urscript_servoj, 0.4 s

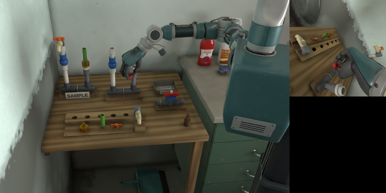R joints 56 76 -61 101 90 -49 -37, 539 -331 176, 18 -16 -97, 63 78 -1, 18, tips 15 30 124, 24 62 125, 6 63 125, -10 43 56, -22 42 51. Torso joints 741. Base. Camera 131 734 793, 25 -80 -54, -95 -32 3
servoj([0.9701, 1.3328, -1.0716, 1.7581, 1.5744, -0.8470, -0.6459])
rq_move(208)
set_thumb([0.015, 0.030, 0.124])
set_index([0.024, 0.062, 0.125])
set_middle([0.006, 0.063, 0.125])
set_ring([-0.010, 0.043, 0.056])
set_little([-0.022, 0.042, 0.051])
set_torso([0.741])
set_base([0.000, 0.000, 0.0000])

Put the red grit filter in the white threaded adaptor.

servoj([1.0082, 1.3653, -0.9981, 1.5724, 1.7302, -0.9625, -0.8352])
rq_move(248)
set_thumb([0.015, 0.041, 0.121])
set_index([0.023, 0.057, 0.123])
set_middle([0.006, 0.057, 0.123])
set_ring([-0.010, 0.042, 0.056])
set_little([-0.021, 0.041, 0.051])
set_base([0.000, 0.000, 0.0002])
